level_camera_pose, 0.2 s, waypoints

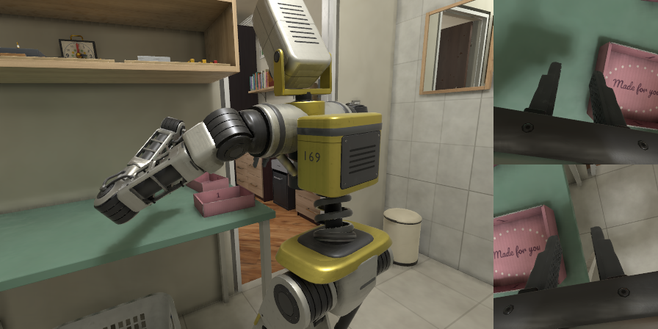R 44 217 1035, -27 86 43, 90 7 42, 34. L -266 217 892, -16 86 48, 90 -7 42, 32. Base. Camera 372, -1 20 98, 100 5 0
R511554509473586543590507542034 L434554473484586548590493542032 B500500500

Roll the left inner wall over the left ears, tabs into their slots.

done
